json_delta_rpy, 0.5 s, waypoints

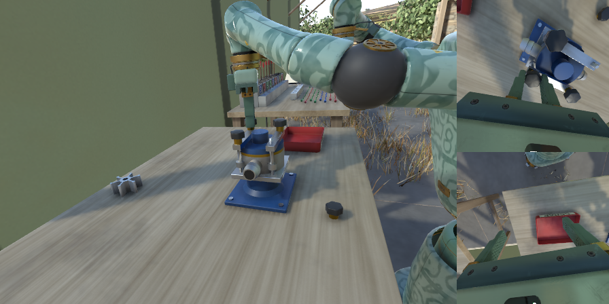R 399 -244 213, 0 0 -100, 0 100 0, 110. L 644 125 165, 0 0 -100, -16 99 0, 29. Base. Camera 517 686 309, 30 -88 -36, -95 -28 -11

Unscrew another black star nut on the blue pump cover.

{"right": {"position": {"x": -0.3, "y": 0.0, "z": 0.2}}, "left": {"position": {"x": -0.4, "y": -0.4, "z": -1.1}, "rotation": {"roll": -0.7, "pitch": -0.2, "yaw": -38.4}, "grip": 0.37}}
